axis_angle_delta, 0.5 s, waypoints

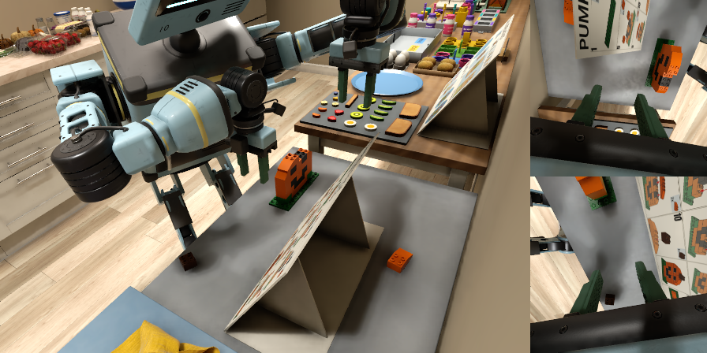R 381 24 180, 0 0 -100, 93 37 0, 48. L 441 260 316, -1 0 -100, -93 -37 1, 48. Base. Camera 993 -265 652, -72 37 -58, 51 86 -8

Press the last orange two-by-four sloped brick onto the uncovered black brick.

right position: -0.2 0.1 0.1; rotation: 0.05 -0.13 0.99 0.1
left position: -0.2 0.1 0.1
base: 4.2 -1.4 -3.1
